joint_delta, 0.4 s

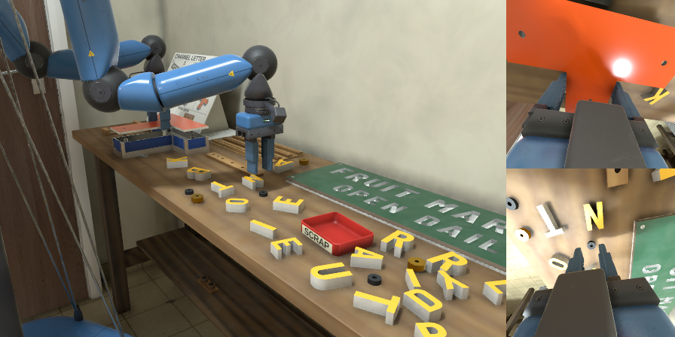R joints 63 -1 106 0 -105 -123, 239 -526 62, 0 0 -100, 87 -50 0, 30. L joints -38 22 78 0 -100 8, 467 -86 77, 0 0 -100, -49 -87 0, 81. Torso joints 743. Base. Camera -595 -892 360, 86 40 -32, 41 -91 -1

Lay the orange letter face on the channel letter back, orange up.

R500500501500500500500 L500500497500504500490 B500500500
